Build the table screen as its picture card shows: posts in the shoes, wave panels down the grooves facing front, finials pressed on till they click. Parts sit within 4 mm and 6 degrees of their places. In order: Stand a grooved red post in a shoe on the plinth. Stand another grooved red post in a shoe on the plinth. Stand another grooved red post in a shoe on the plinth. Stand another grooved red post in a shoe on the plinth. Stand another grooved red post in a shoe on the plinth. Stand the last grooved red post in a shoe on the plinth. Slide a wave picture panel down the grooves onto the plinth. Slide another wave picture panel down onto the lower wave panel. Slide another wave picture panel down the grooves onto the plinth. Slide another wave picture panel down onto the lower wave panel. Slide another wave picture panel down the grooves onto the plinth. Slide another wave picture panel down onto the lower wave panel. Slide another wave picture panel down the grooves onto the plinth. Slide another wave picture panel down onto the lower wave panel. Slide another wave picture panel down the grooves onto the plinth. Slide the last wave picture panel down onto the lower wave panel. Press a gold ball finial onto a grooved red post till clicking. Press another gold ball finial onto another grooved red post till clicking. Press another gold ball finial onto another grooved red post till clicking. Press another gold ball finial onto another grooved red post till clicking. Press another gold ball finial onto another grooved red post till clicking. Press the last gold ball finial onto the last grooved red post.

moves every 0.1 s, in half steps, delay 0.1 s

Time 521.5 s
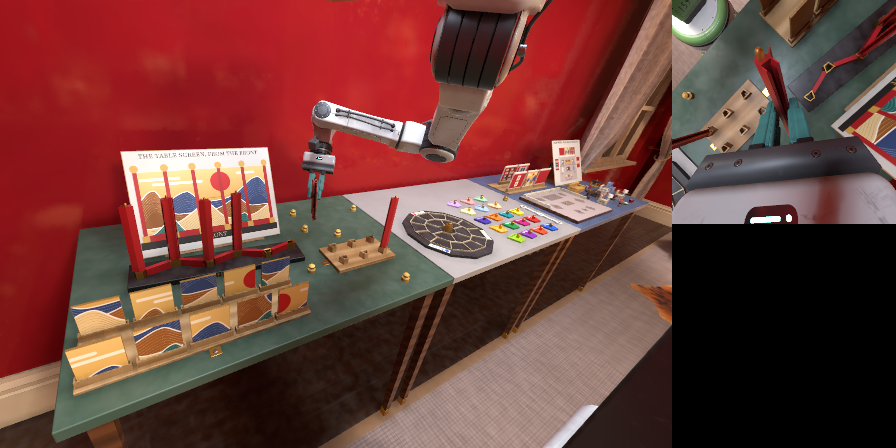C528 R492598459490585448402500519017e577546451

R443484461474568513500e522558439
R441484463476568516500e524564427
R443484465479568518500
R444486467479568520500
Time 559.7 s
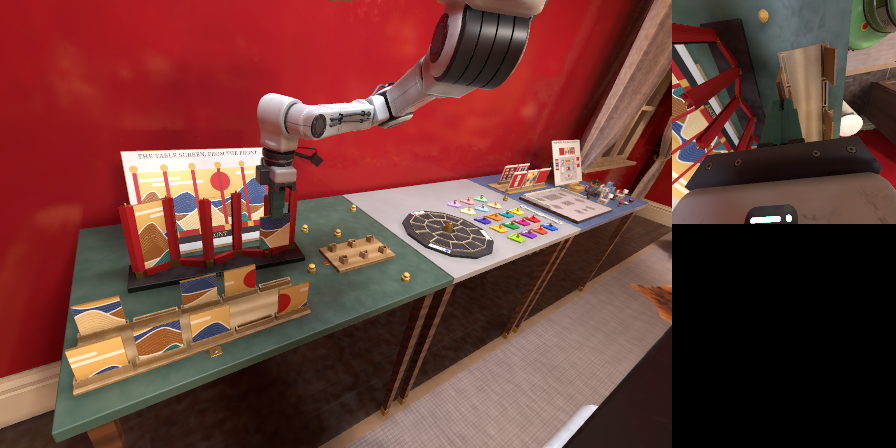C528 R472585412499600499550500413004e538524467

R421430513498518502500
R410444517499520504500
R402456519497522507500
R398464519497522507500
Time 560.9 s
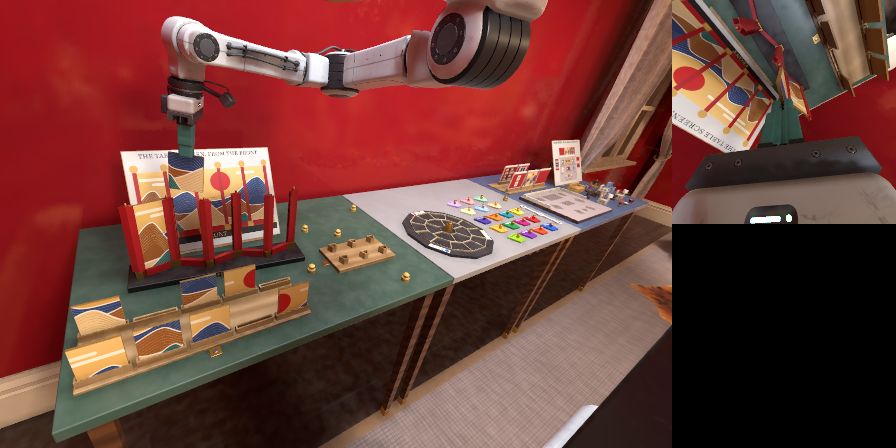C528 R419565422490600499513500401004e503513457

R500512500
hold
hold
hold
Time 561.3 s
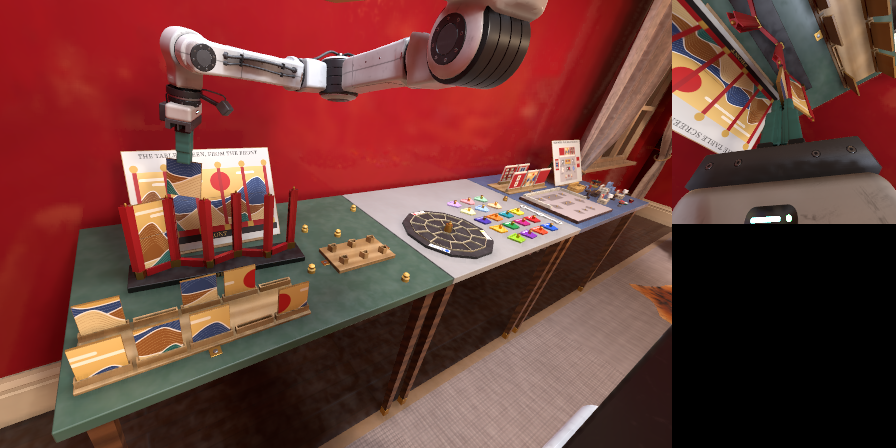C528 R419567422490600499512500401004e504514457

R500500500
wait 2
R502500500502500502500
R504502499503500504500
R504506499503500504500
R502508500
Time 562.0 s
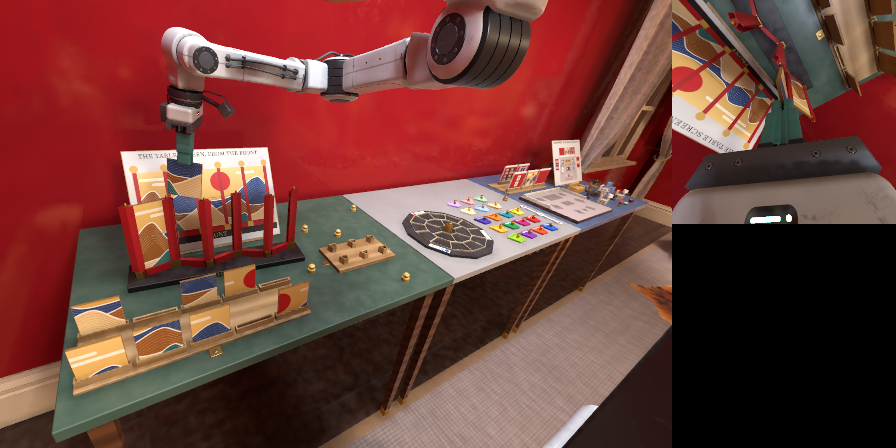C528 R419568422488599500512502401004e505515457

R502508502
R502506502
R504506501
R504506499
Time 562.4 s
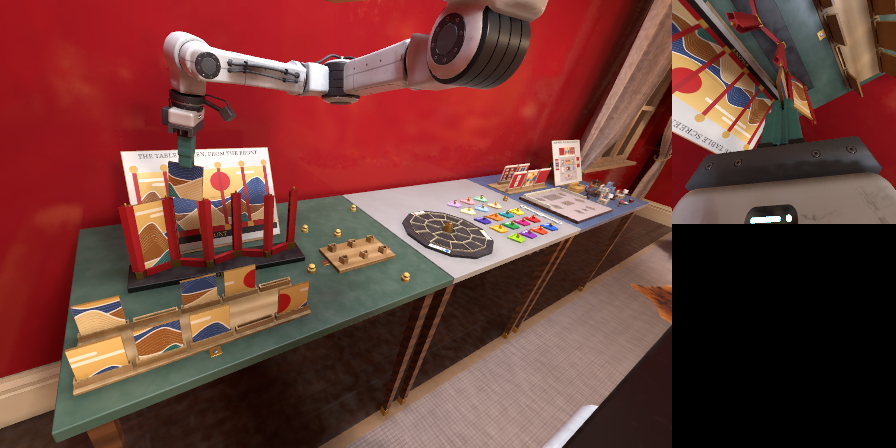C528 R420570422488599501512502401004e505516457

R502506500500500498500
R498506500501500496500
R494512499501500492500e478490490
R489518498502500488500
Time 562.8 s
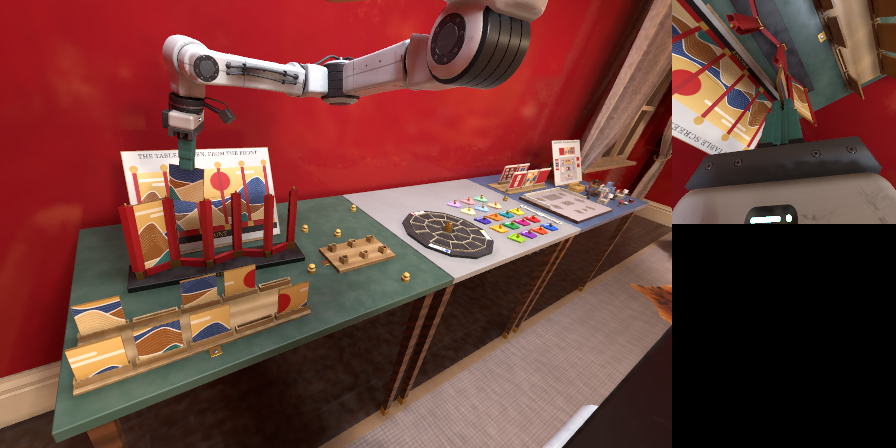C528 R419572422491600501512502401004e503516456

R489528498502500488500
R491540497501500492500
R496554499501500496500
R498564500
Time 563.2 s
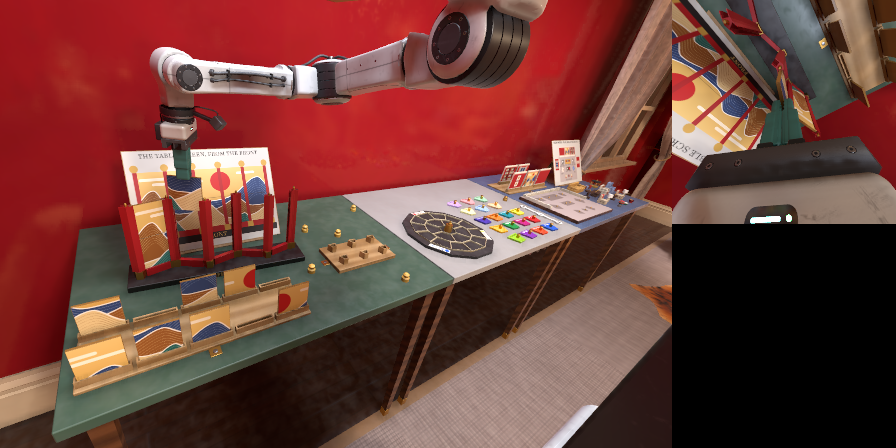C528 R418580422498600502512502401004e499518452

R500574500e502534488
R500580500e502536486
R500582500e501538484
R500578500e501538482
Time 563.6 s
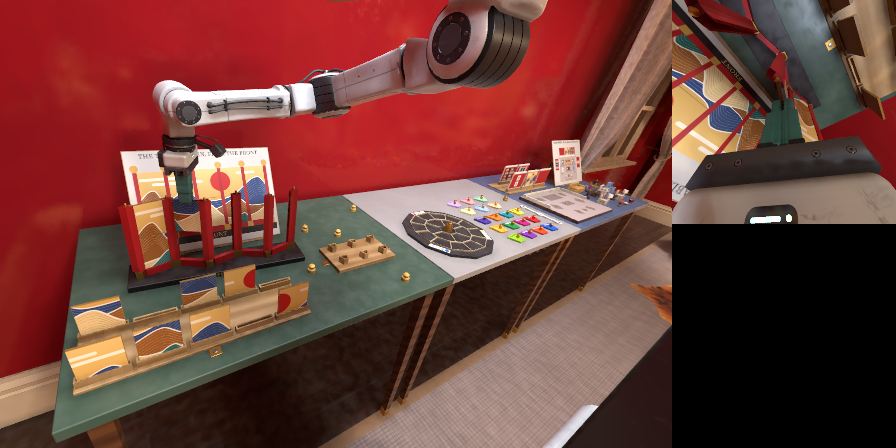C528 R417597422499600502512502401004e499526449

R500568500e501532484
R502556500e500526486
R500540500
R500524498
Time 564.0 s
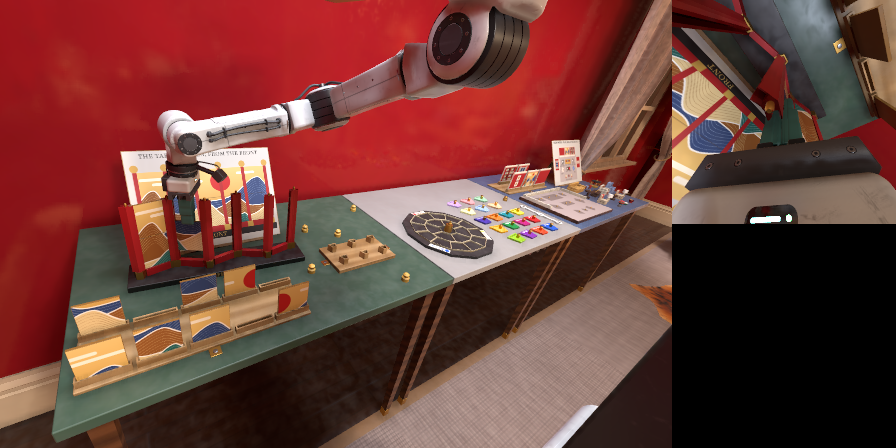C528 R418610422499600502512502401004e498532446

R500510500
hold
R502500500
hold
R500500500500500500512
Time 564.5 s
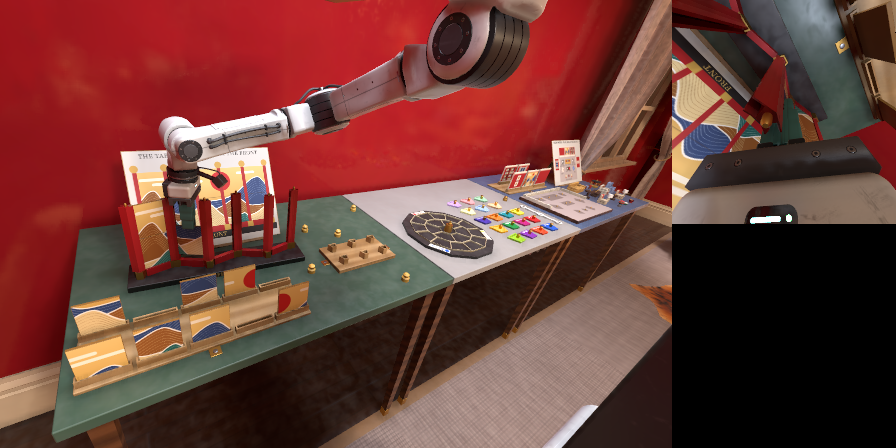C528 R418611422498600502512502401004e499533445

hold
hold
hold
hold
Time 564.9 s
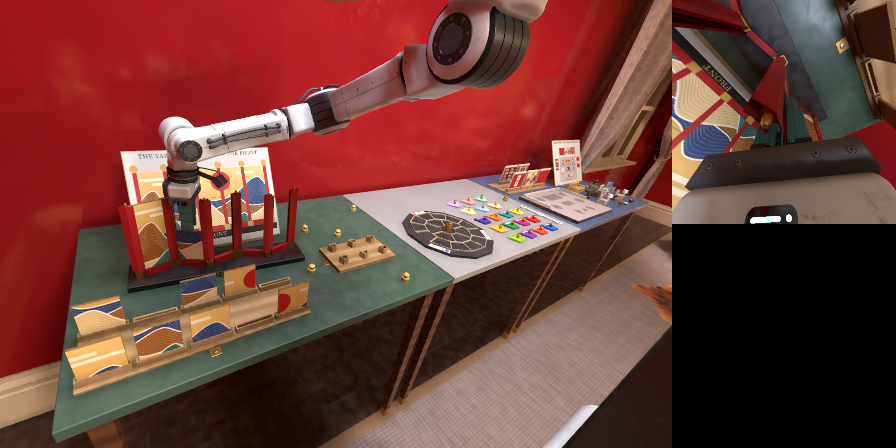C528 R417611422498600502512502401016e499533445

hold
R500496500
R500484500
R500464500
R500434500
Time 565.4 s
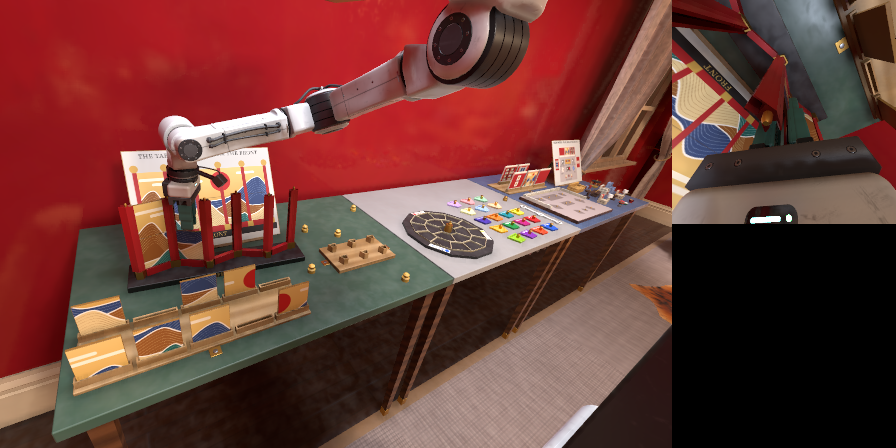C528 R418609422498600502512502401016e499531446

R500408500e500454524
R502392500e498444527
R499388496e496442523
R499394482498498498500
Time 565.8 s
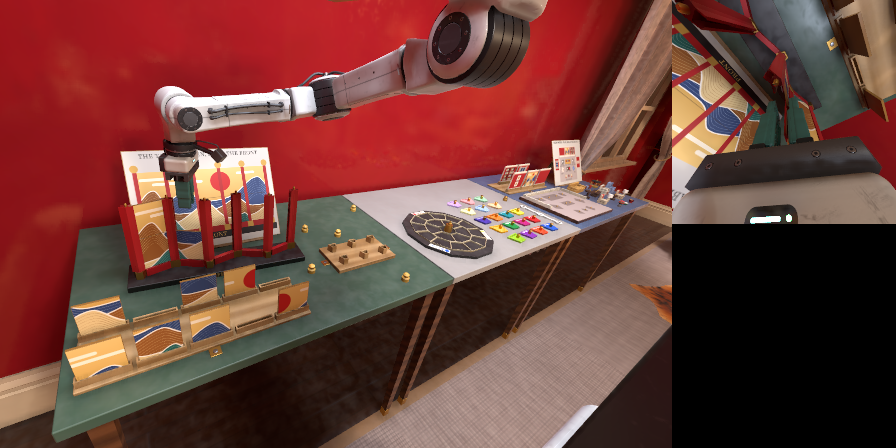C528 R418589422498600502512503401016e499521451

R498408462498494498504
R495446434500490498500
R491488412500488500500
R492524402500486500500e459512460
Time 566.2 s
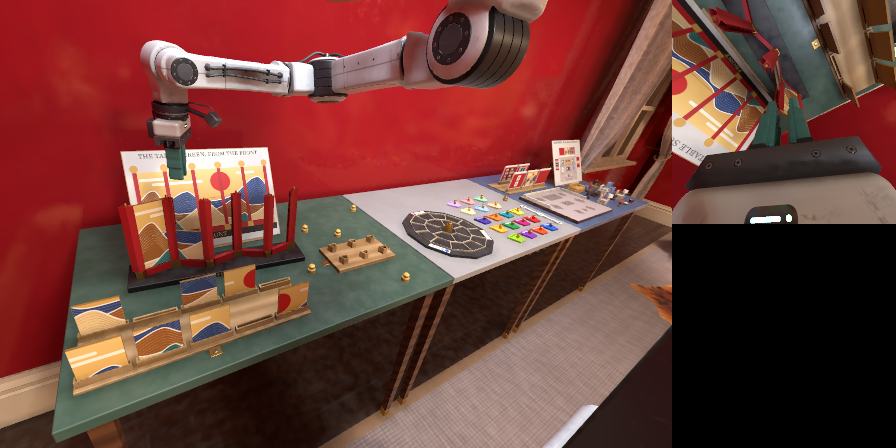C528 R417574412499600502517502402016e493516449

R493546400500484498500e460520454
R491556400500486498500e458528446
R491558400498486500500e462534444
R492558402498486500500e464530441
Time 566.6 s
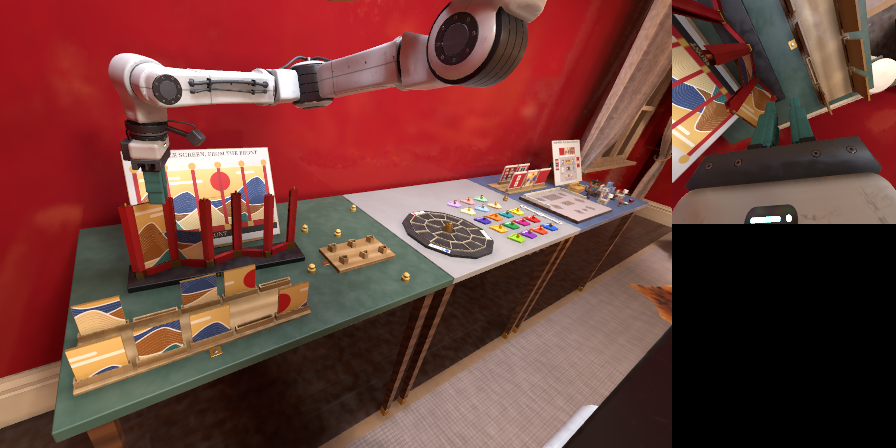C528 R415584390499600501528501404020e484521438

R494558402500484500500e463526437
R492558402500484500500
R491558400498486500500
R492556402498486500500
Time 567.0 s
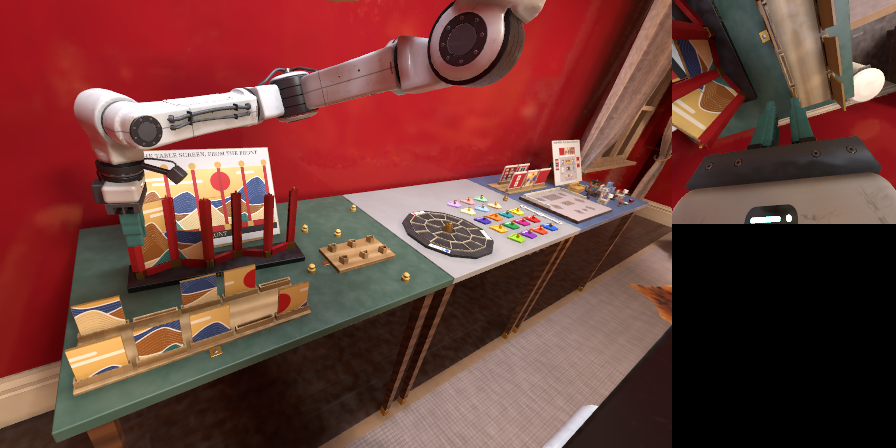C528 R413596370500600501538501408020e477527423

R494556402500486500500
R494556402500486500500e471518414
R492558404500486500500e477516411
R493556420498488502500e484518419
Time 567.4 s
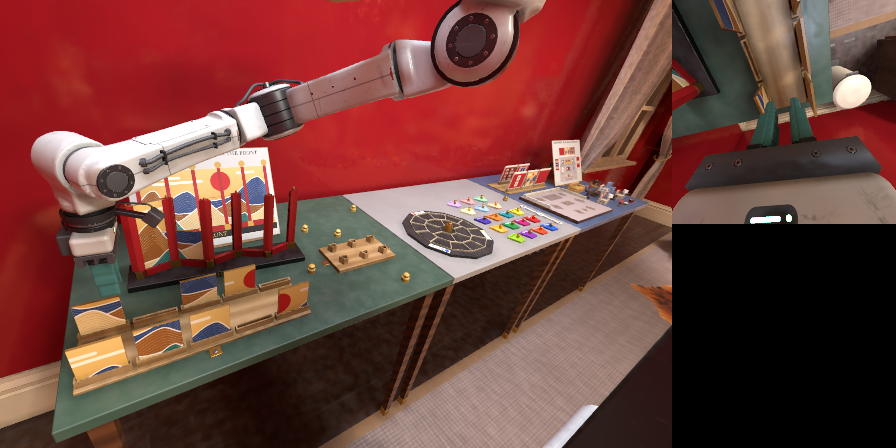C528 R411609349500600500548500412020e471532404

R496554440498490502500
R497554470
R498552490
R500544500500500500500
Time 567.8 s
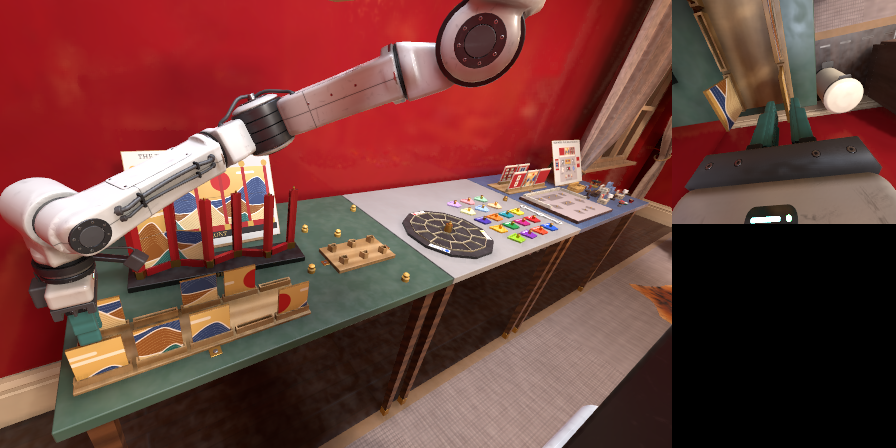C528 R410621338500600500553500415020e471537393

R500534500
R500520500
hold
hold
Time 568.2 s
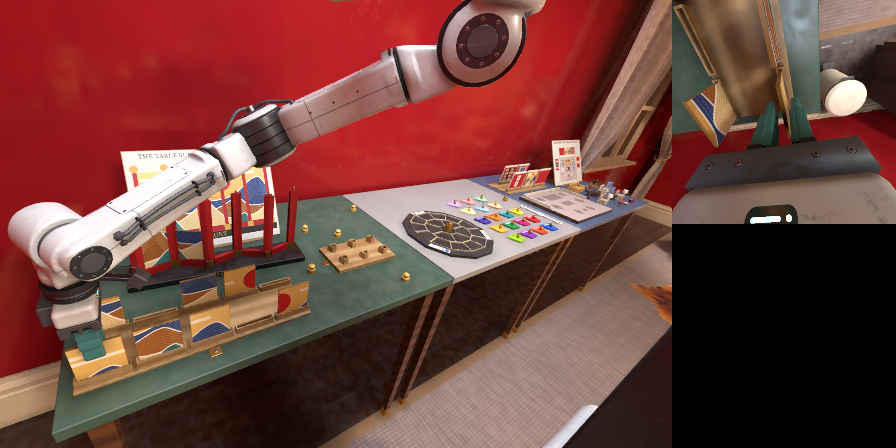C528 R410627338500600500553500415020e471539391

hold
hold
R500498500500500500480
hold
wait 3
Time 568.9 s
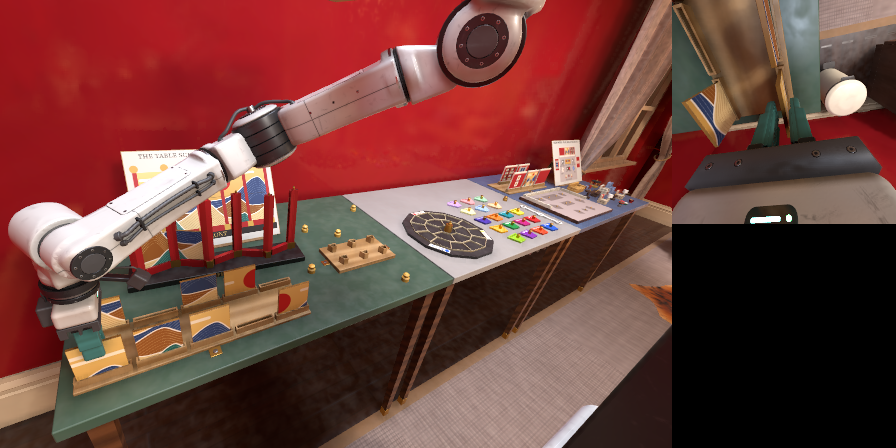C528 R410627338500600500553500415010e471539391

hold
hold
hold
R500492500
R500480500
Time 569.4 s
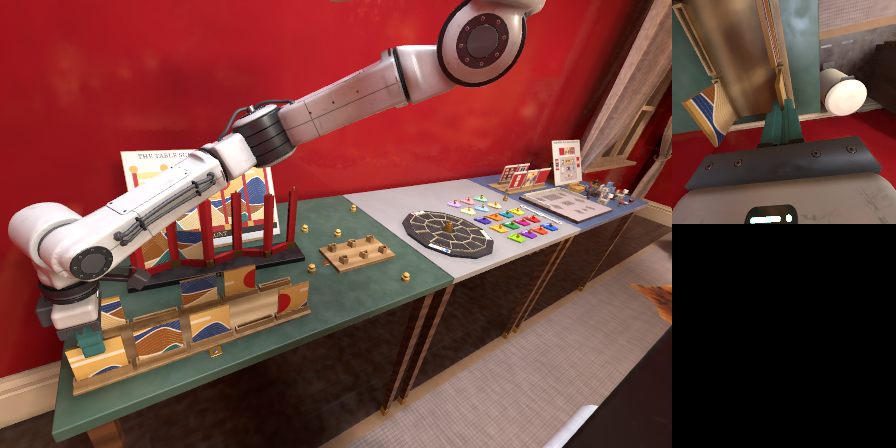C528 R410627338500600500553500415004e471538391

R500456502e492478524
R501428504e488466537
R502408512500502500500e488462547
R504400522500504500500e493460554
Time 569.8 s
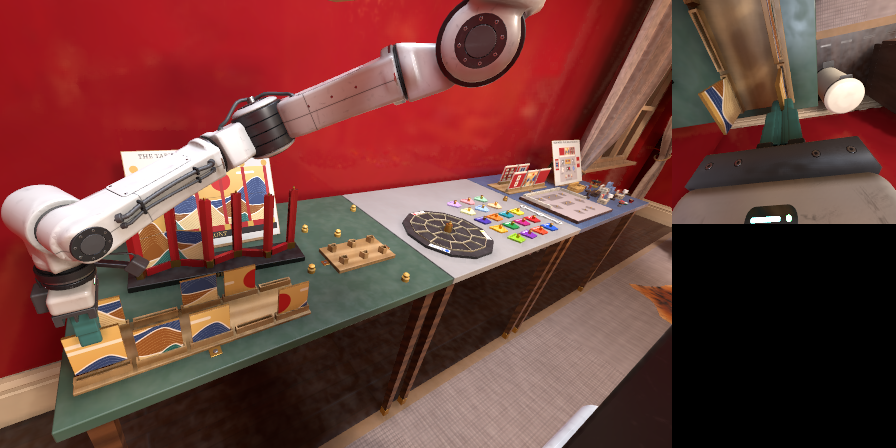C528 R410615339499600500553500415004e469533398

R505402540500506500500e498462561
R506412560498508500500e508466574
R507426576498512500500e518472580
R509440588498514502500e526478583
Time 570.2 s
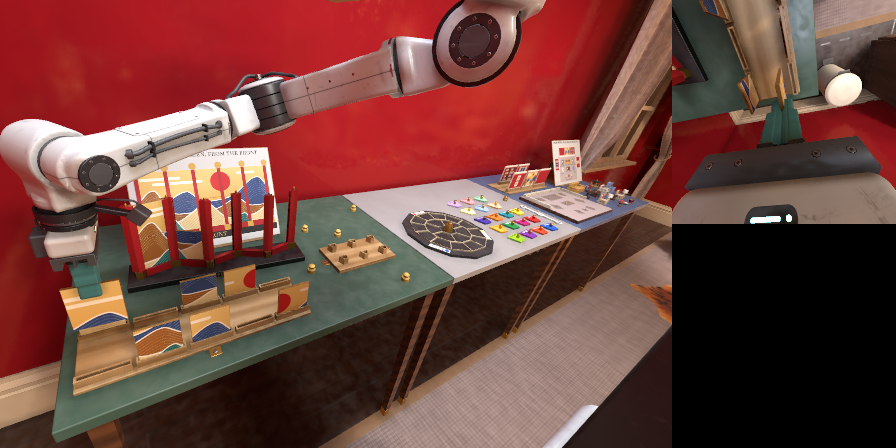C528 R411596348498600499548500412004e471525414

R510452596498514502500e534484583
R509458602498514502500e540488580
R509462602500516502500e541486574
R511464600500516502500e542484570
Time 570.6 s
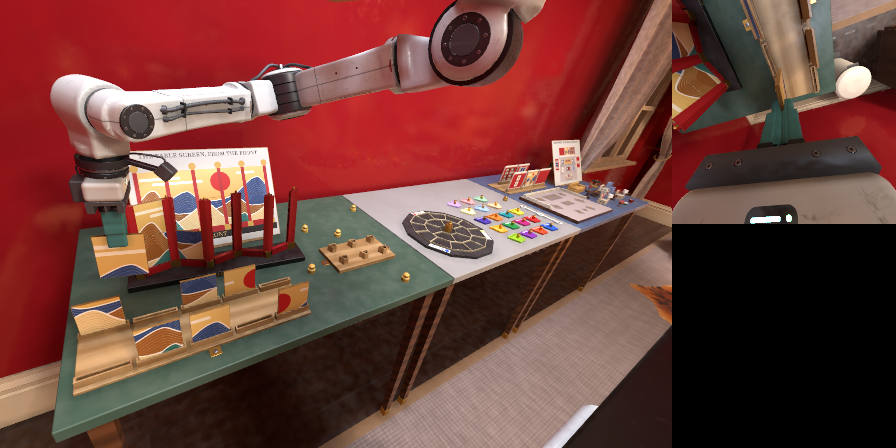C528 R413586369496600498539500408004e479522431

R511464602498514502500e546484567
R509464602498514502500e549484563
R509462602498514502500e548484557
R509462600500516502500e547482553
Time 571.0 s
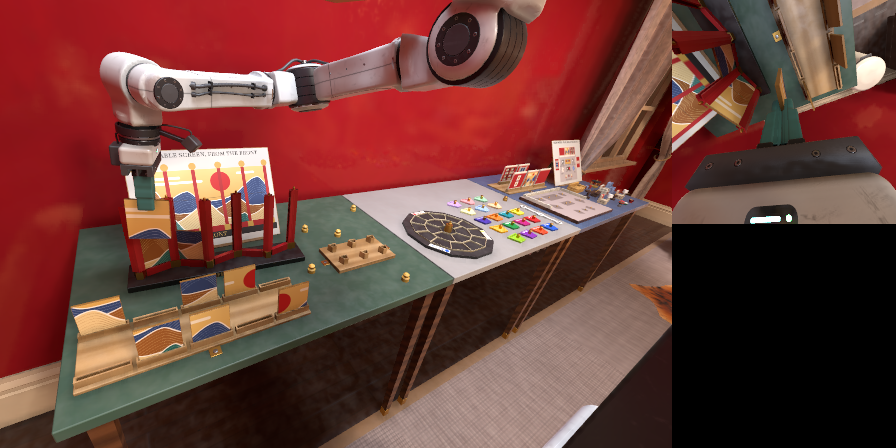C528 R415578391494600498528500404004e490519444

R509464602500516502500e549480551
R509464602501514504500
R510466594499514504500
R509472578500512502500
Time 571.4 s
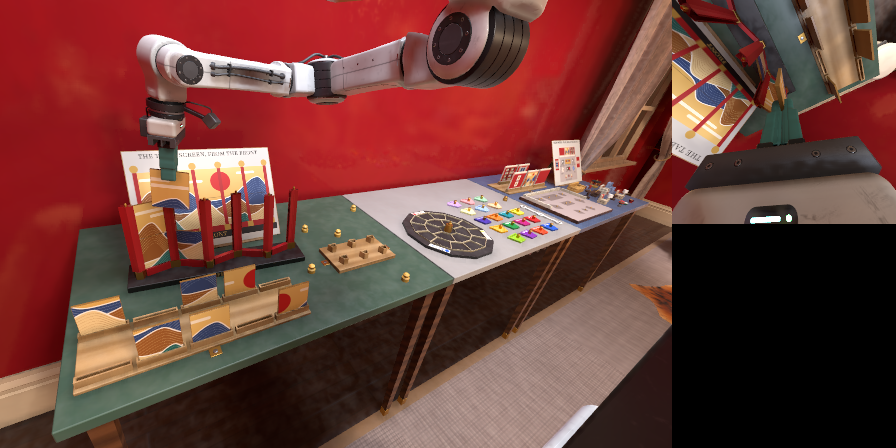C528 R417570412491600498517500402004e500516454

R505486554500508500500
R501502528
R502510510500502502500
R500508502
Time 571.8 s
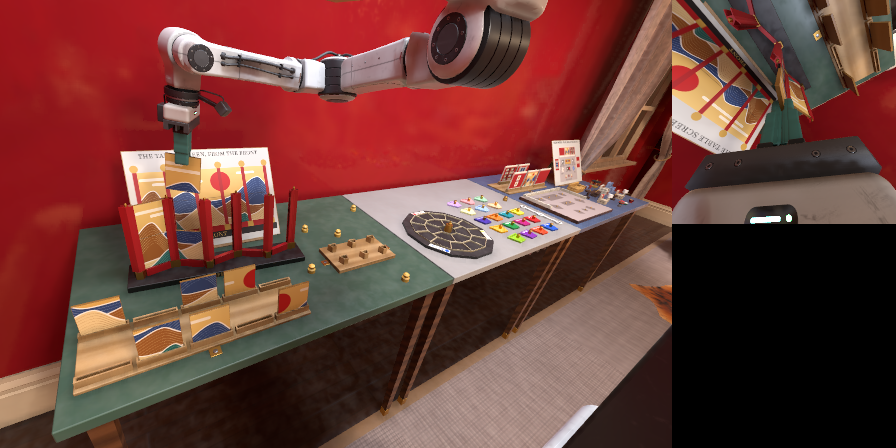C528 R418569422490600498512500401004e503516456

hold
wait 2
R502498500
hold
hold
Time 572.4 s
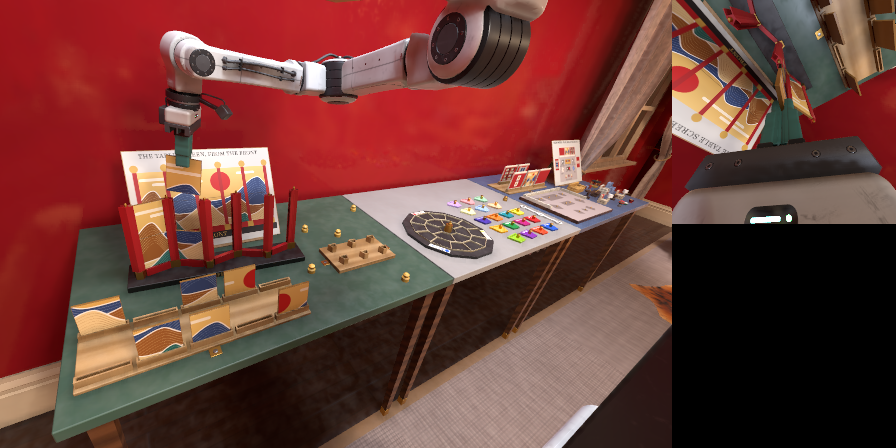C528 R418569422489599499512500401004e504516456

hold
R500508500
R502516500500500498500
R502518500
R502514500
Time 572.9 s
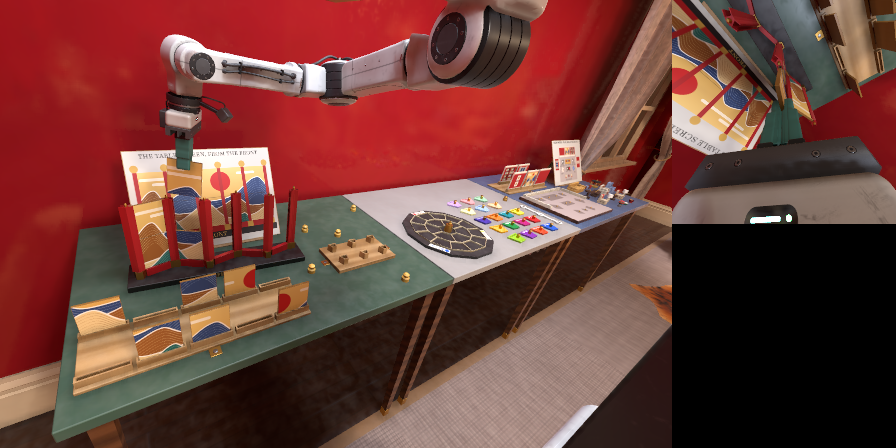C528 R418572422490600499512500401004e504517456

R502510500
R502506500
R504504499
R504506499e505496503
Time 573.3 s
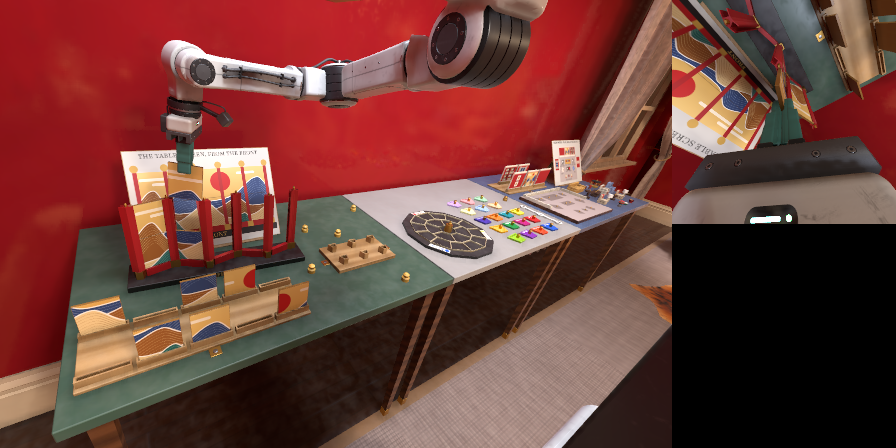C528 R419574422490600499512500401004e504518456

R502506500
R498508500499500496500
R494514499501500492500
R489518498502500488500
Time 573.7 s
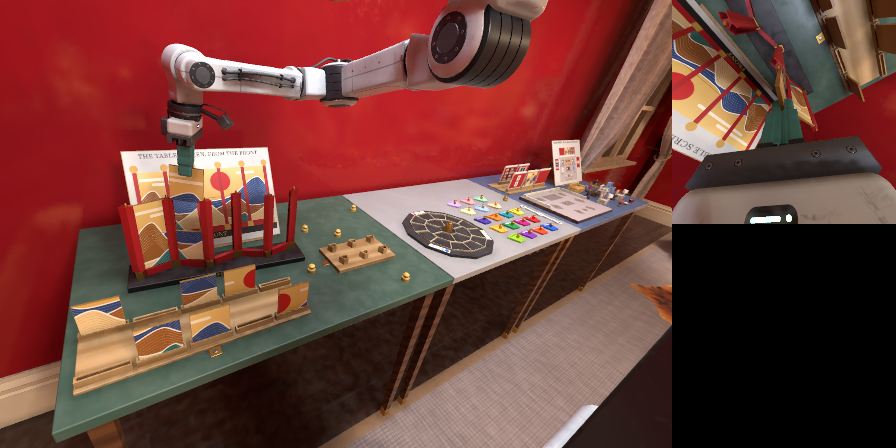C528 R419576422493600499512499401004e502518455

R491528497502500488500
R494538499502500489500
R498548500
R498552500
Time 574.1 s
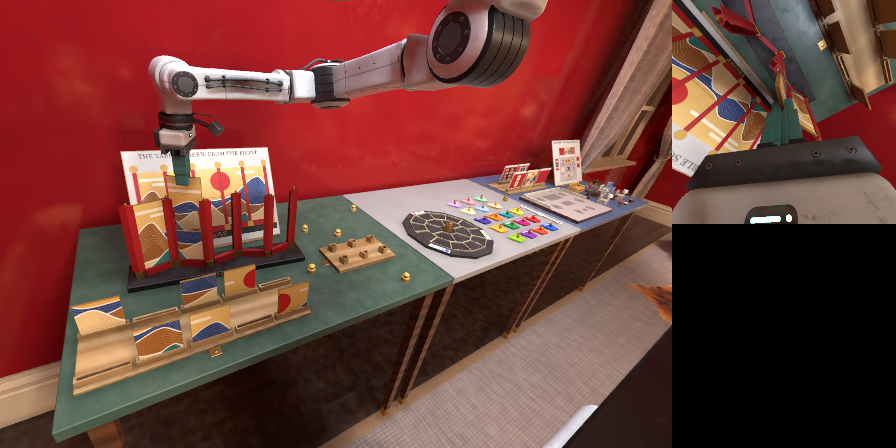C528 R417584422501600500512500401004e498520451

R500552500
R500548500e499518492
R500536500
R500526500
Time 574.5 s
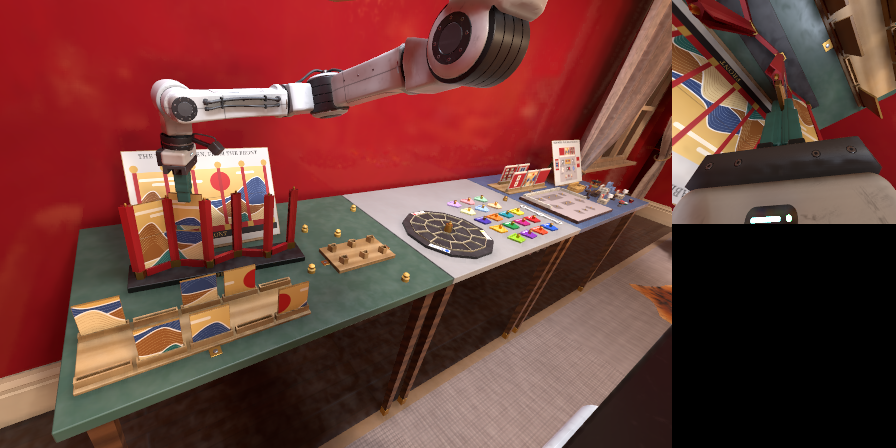C528 R417594422501600500512500401004e498524449

R500516498
R500508500
hold
hold
